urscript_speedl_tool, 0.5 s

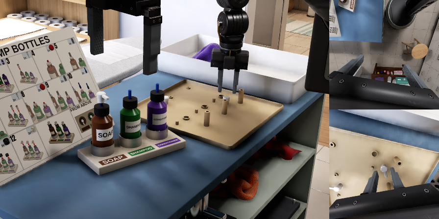R 210 594 1519, -1 100 0, 99 0 -16, 33. L -57 245 751, 0 100 0, 71 0 -71, 110. Base. Camera 650, 1 40 91, 100 -3 0

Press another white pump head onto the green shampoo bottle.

speedl(in_tool([-0.001, 0.000, 0.052, 0.00, 0.02, 0.01]), a=5) # right
rq_move(178) # right
speedl(in_tool([0.000, 0.000, 0.000, 0.00, 0.00, 0.00]), a=5) # left
rq_move(0) # left
set_base([0.000, 0.000, 0.000])
